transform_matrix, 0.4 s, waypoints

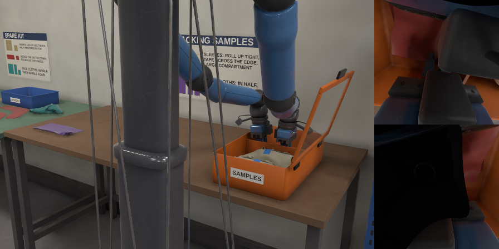R 594 -106 35, 2 0 -100, 100 -1 2, 15. L 602 -8 37, 4 -14 -99, -100 0 -4, 16. Base. Camera -797 -551 560, 81 53 -27, 55 -84 0
right matrix: 0.013 1.000 0.020 0.594 1.000 -0.013 0.005 -0.106 0.005 0.020 -1.000 0.035; gripper: 0.015
left matrix: -0.002 -0.999 0.036 0.602 -0.990 -0.003 -0.140 -0.008 0.140 -0.036 -0.989 0.037; gripper: 0.016
base: 0.000 0.000 0.000

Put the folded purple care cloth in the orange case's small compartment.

right matrix: 0.013 1.000 -0.005 0.586 1.000 -0.013 0.004 -0.105 0.004 -0.005 -1.000 0.037; gripper: 0.017
left matrix: 0.001 -1.000 0.012 0.594 -0.990 -0.003 -0.141 -0.008 0.141 -0.012 -0.990 0.040
